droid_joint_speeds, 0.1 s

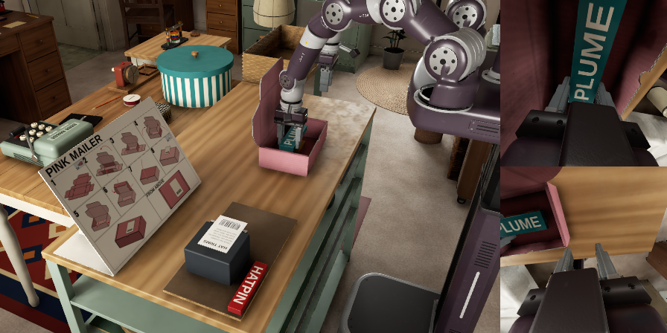R joints -1 34 29 96 0 21 -3, 444 -183 1041, 1 0 -100, 7 -100 0, 44. L joints -19 58 34 61 0 27 -68, 485 44 925, 0 0 -100, -100 -5 0, 49. Torso joints 908. Base. Camera 57 1255 1689, 35 -75 -56, -91 -42 0

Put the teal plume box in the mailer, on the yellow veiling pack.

[0.00, -0.01, 0.00, 0.01, 0.00, -0.01, 0.00, 0.53, 0.00, 0.26, -0.04, -0.18, 0.00, -0.04, 0.01, 0.52, 0.001, 0.000, 0.000, 0.00]
